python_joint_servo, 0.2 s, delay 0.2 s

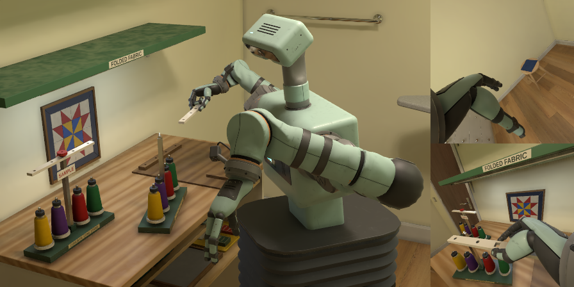R joints -46 37 82 114 146 -91 49, 161 -542 309, 49 66 -57, 80 -60 0, 7, tips 13 26 104, 13 54 105, 5 38 53. L joints -9 103 42 103 114 -114 97, 408 521 395, 0 0 -100, -71 -71 0, 81, tips 13 10 103, 18 -89 104, 3 -90 105. Torso joints 245. Base. Camera 705 1481 948, -27 -90 -34, -95 30 -3
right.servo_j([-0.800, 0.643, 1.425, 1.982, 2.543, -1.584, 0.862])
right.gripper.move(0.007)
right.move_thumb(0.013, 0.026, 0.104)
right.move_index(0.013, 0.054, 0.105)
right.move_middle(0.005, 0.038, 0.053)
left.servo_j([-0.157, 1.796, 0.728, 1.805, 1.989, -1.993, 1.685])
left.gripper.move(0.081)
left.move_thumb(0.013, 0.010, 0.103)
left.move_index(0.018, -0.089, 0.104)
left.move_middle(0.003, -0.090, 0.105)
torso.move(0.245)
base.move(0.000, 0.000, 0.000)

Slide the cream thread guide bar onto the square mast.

right.servo_j([-0.688, 0.758, 1.261, 2.145, 2.368, -1.413, 0.964])
right.gripper.move(0.000)
right.move_thumb(0.014, 0.036, 0.101)
right.move_index(0.015, 0.044, 0.102)
left.servo_j([-0.157, 1.796, 0.727, 1.805, 1.989, -1.992, 1.684])
